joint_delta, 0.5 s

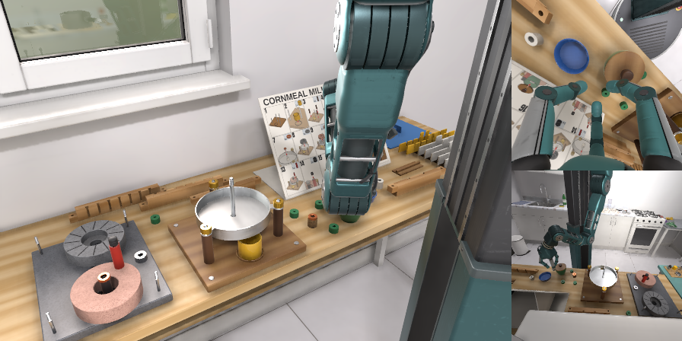R joints 85 14 110 -27 -94 -143, 67 -406 97, 1 1 -100, 66 75 1, 35, tips 0 -26 152, 22 13 152, -22 13 152. Torso joints 700. Base. Camera 140 552 633, 16 -85 -50, -98 -18 -2

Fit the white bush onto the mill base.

R595663216471586600501t500500500i500500500m500500500 B500500500
